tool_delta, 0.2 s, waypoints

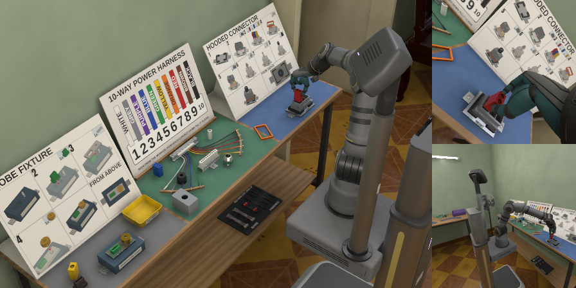R 274 1281 1831, 0 100 0, -78 0 63, 13, tips 13 21 104, 13 55 105, 6 38 52. Base. Camera 1372, -1 64 77, 100 2 0

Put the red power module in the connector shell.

R499500502499501500487t501518494i504482494m500500500 B500500500
